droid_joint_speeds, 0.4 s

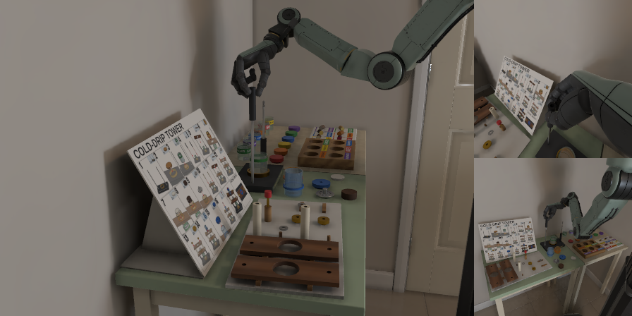R joints 57 30 88 47 -98 -17, 542 -368 302, 16 50 -85, 97 -26 4, 12, tips 20 41 148, 30 71 149, 8 72 149, -13 52 67. Torso joints 781. Base. Camera 1053 879 529, -33 -89 -30, -94 35 -1

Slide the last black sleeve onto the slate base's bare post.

[0.00, -0.04, -0.07, -0.01, 0.07, -0.08, 1.00, 0.000, 0.000, 0.000, 0.000, 0.000, 0.000, 0.000, 0.000, 0.000, 0.000, 0.000, 0.000, 0.000, 0.000, 0.000, 0.000]
